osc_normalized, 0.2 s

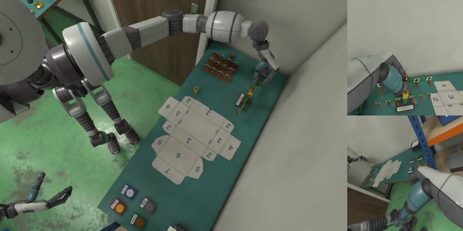R 370 -247 176, -60 67 -44, 80 55 -24, 119, tips 21 -14 152, 30 130 154, 6 130 155. L 405 894 253, 33 -43 -84, -80 -60 -1, 3, tips 23 -40 153, 26 -71 155, 9 -56 78. Base. Camera 656 248 1183, -30 16 -94, 47 88 0

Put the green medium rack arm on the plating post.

[0.000, 0.000, 0.000, 0.000, 0.000, 0.000, -1.00, 0.000, 0.000, 0.000, 0.000, 0.000, 0.000, 0.000, 0.000, 0.000, -0.001, -0.003, -0.223, 0.000, 0.000, 0.000, 1.00, 0.000, 0.000, 0.000, 0.000, 0.000, 0.000, 0.000, 0.000, 0.000, 0.000, 0.000, 0.000]
